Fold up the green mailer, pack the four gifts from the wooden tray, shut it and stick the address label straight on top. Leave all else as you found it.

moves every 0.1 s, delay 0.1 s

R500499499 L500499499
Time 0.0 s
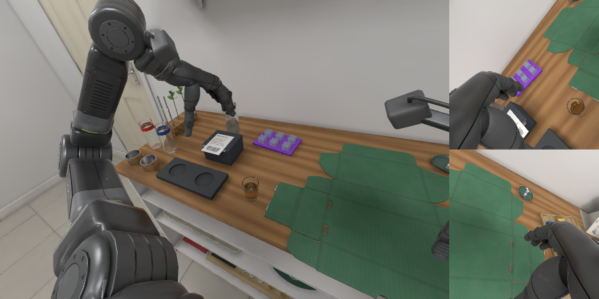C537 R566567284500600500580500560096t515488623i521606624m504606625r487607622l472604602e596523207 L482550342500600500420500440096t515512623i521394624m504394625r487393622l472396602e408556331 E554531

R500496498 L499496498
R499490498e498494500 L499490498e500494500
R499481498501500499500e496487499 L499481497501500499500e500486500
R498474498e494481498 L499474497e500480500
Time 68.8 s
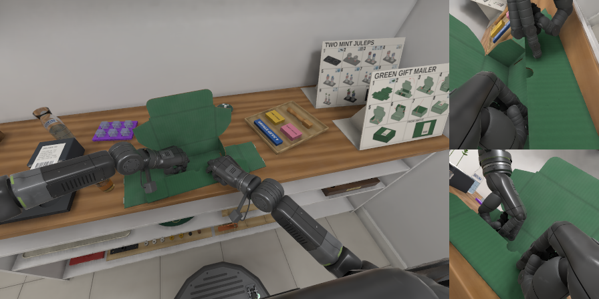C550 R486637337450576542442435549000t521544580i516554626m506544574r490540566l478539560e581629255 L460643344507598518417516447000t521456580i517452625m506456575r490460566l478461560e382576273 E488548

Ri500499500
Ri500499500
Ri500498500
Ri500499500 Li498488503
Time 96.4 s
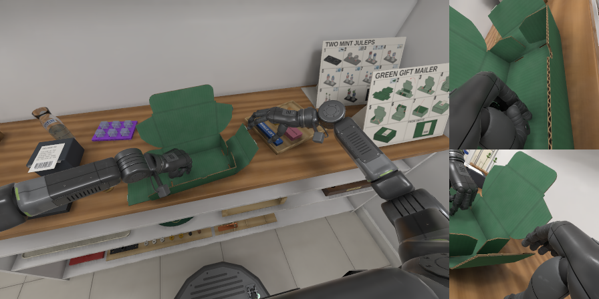C550 R531618366451587510419451531072t515505625i521592626m504593625r488592621l472593608e603601286 L463643341506598517427516433000t521456580i516447625m506456575r490460566l478461560e383580271 E488548

R504502501502494502500t500505500i500489500m500488500r500489500l500491501 Li497497501
R503501500502493502500t500505500i500495500m500495500r500495500 Li498498500
R503502500501493502500i500495500m500496500r499497500l500497500 Li498499500
R503501501502494502500t501508500m500499500 Li498500500
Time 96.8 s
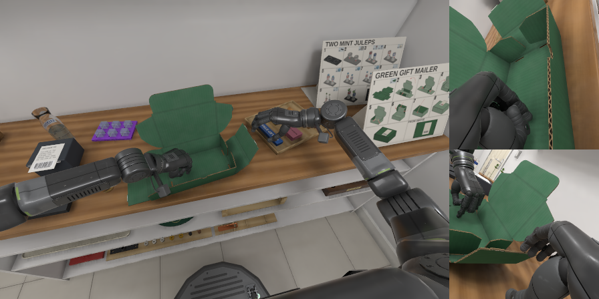C550 R532618366448585509418448524056t515512624i521583625m504583625r488583621l472584609e601601287 L463643341506598517427516433000t521456580i517448625m506456575r490460566l478461560e383580271 E488548

R503502501502494502500t501500500i500499500m500499500r500499500 Li499501500
R503502500502494502500t500499500i500499500m500499500 Li499502499
R503501500501493502500 Li499503499
R503501500501493502500 Li500504498
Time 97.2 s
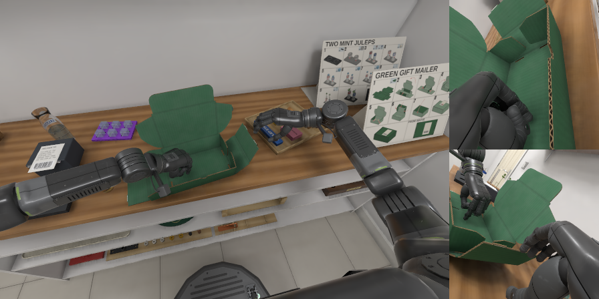C550 R534619365445583506418445515052t515514625i521581625m504581625r488581621l472584609e599602289 L464643341506598517427516433000t521456580i517449625m506456575r490460566l478461560e383580271 E488548

R503501500502493502500 Li500505498
R503502499502494502500 Li500506498
R503502500502494502500 Li500507498
R499507499501494504500 Li499502499
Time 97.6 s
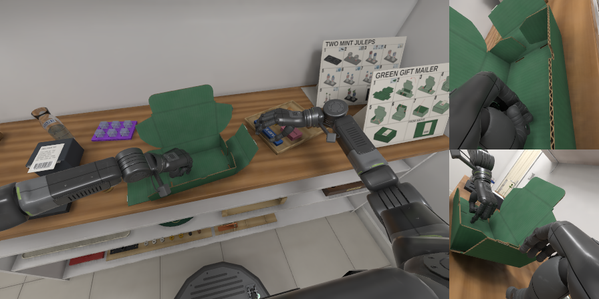C550 R535620365442582504419442507052t515513625i521581625m504581625r488581621l472584609e597602291 L464643341506598517427516433000t521456580i517451625m506456575r490460566l478461560e383580270 E488548

R491518497501493507500 Li500505498
R482524495501491510500 Li501506497
R475520494500489510500 Li500505498
R470507494500488507500 Li500506498
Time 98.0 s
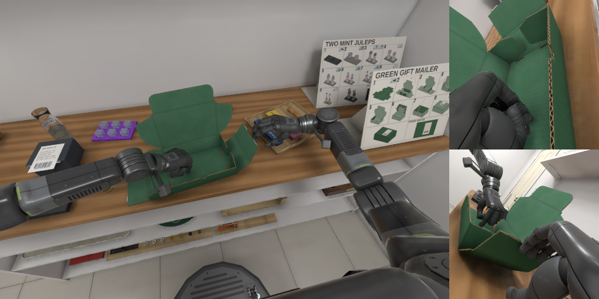C550 R531626364434575498425434497052t515513625i521580625m504581625r488581621l472584609e591605293 L464643341506598517427516433000t521456580i517451625m506456575r490460566l478461560e383580271 E488548

R468495493500488503500 Li502512495
R466488492500489500500 Li501509496
R466486491500490499500 Li502513494
R465488490500490500500i500501500 Li502509496
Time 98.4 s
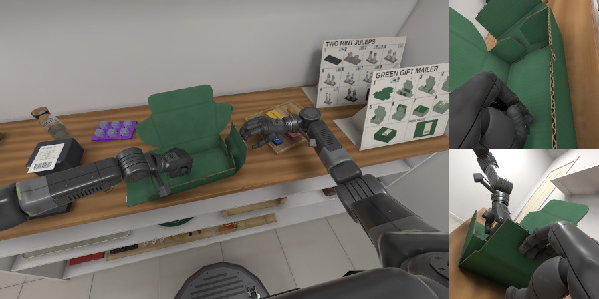C550 R517624360432572486429431485052t515513625i521580625m504581625r488581621l472584609e581605299 L464643341506598517427516433000t521456580i518456623m506456575r490460566l478461560e383580270 E488548

R465492491500490500500e483497511 Li501508496
R466496490500491499500t500504500i500496500m500495500r500495500l500495500 Li500507497
R469499491501492497500t500509499i500495500m500498500
R475501492502494494500t501523496i500488499m500494499
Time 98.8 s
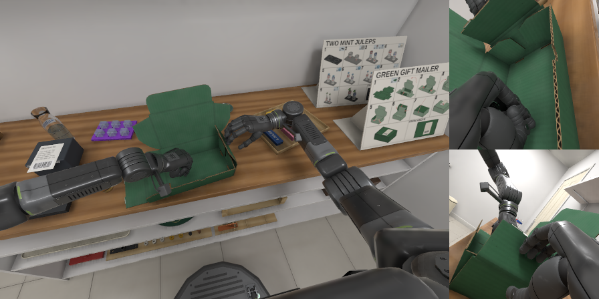C550 R506622356435573479431431477047t515515625i521577625m504578625r488579621l472581609e575604302 L464643340506598517427516433000t521456580i519462620m506456575r490460566l478461560e383580270 E488548

R484501495504497489500t503535490i500481496m500490498 Li502505497
R492503497506499484500t502524493i500485497m500490498r500497500l500497500 Li501503498
R494505498507500482500t499484504i500507501m500500501 Li501504498
R494508498506500483500 Li500502499
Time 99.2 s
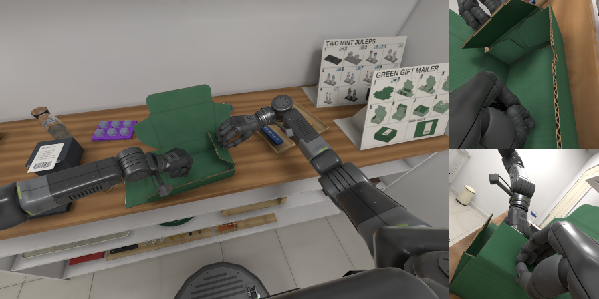C550 R501623355448583481422445470003t517546617i521560622m504568623r488575621l472577609e573603305 L464643341506598517427516433000t521456580i519462620m506456575r490460566l478461560e383580271 E488548

R495510498505500486500i500511502m500506503l500499500 Li500501499
R497509499504500490500i500507502
Li499500500
Ri501500500m499501501
